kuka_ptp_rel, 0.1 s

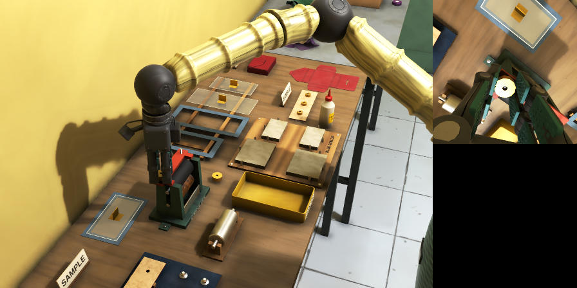R joints 120 16 68 82 121 83 36, 799 56 142, 0 0 -100, 37 -93 0, 25. Torso joints 441. Camera 311 946 931, 30 -76 -58, -93 -37 0

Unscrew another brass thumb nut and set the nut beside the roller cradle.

PTP_REL {A1 -0.96, A2 0.32, A3 1.47, A4 -0.02, A5 -1.15, A6 0.91, A7 -10.93}
GRIP(15.2)
